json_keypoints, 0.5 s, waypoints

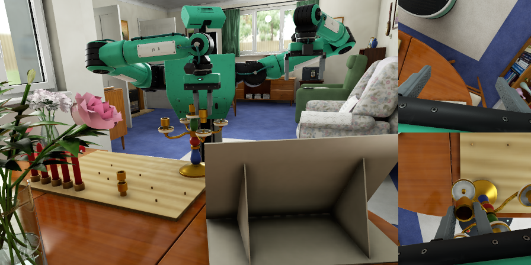R 532 49 257, 0 0 -100, -13 -99 0, 29. L 352 407 344, 0 0 -100, 0 100 0, 110. Base. Camera 1427 134 427, -96 -11 -26, -10 99 -5
{"right": {"points": [532.5, 49.6, 377.1, 535.7, 74.0, 257.0, 529.3, 25.0, 257.1]}, "left": {"points": [351.9, 407.2, 463.6, 351.7, 472.0, 343.5, 351.7, 342.0, 343.7]}, "base": [0.0, 0.0, 0.000]}

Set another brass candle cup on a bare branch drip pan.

{"right": {"points": [528.8, 53.9, 364.5, 528.8, 72.7, 244.5, 526.5, 35.3, 244.5]}, "left": {"points": [352.2, 406.8, 463.8, 352.0, 471.6, 343.6, 352.0, 341.6, 343.9]}, "base": [0.0, -0.1, 0.000]}
